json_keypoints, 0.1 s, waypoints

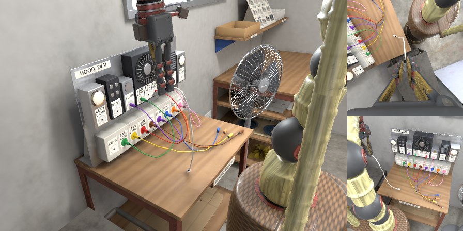R 341 192 432, -4 -8 -100, -93 37 0, 11. Camera -63 692 679, 53 -71 -47, -81 -58 -4
{"arm": {"points": [345.2, 201.5, 551.4, 355.3, 185.9, 431.8, 326.3, 197.5, 432.0]}}

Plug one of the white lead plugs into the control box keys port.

{"arm": {"points": [359.6, 197.7, 549.4, 364.6, 184.3, 429.8, 345.9, 191.5, 429.9]}}
